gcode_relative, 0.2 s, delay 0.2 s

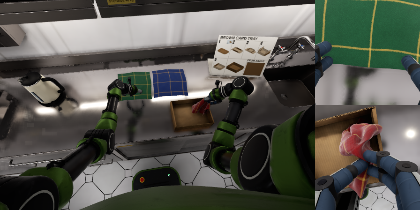R 489 -397 170, 20 -2 -98, -15 -99 -1, 0, tips 0 -8 144, 12 3 146, -12 4 145. L 697 83 62, 43 2 -90, -5 -100 -4, 99, tips 0 59 146, 12 -58 147, -12 -58 147. Base. Camera 99 -11 928, 48 -7 -88, -15 -99 0

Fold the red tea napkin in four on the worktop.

T2 G91 G1 X0.0 Y0.0 Z0.0 A0.0 B0.0 C0.0 S99.6
